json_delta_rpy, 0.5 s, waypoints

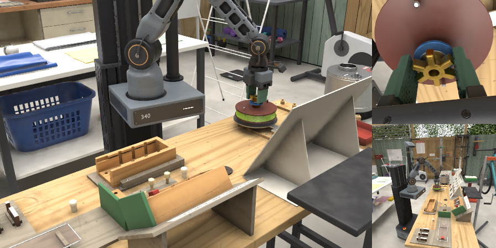R 335 321 110, 0 0 -100, 99 14 0, 44. Base. Camera 1475 -488 630, -83 38 -41, 43 90 -2

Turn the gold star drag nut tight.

{"arm": {"position": {"x": 0.2, "y": 0.6, "z": 1.5}, "rotation": {"roll": 0.1, "pitch": -0.3, "yaw": -6.2}, "grip": 0.59}, "base": {"forward": 0.4, "left": 0.0, "turn_left": 0.0}}
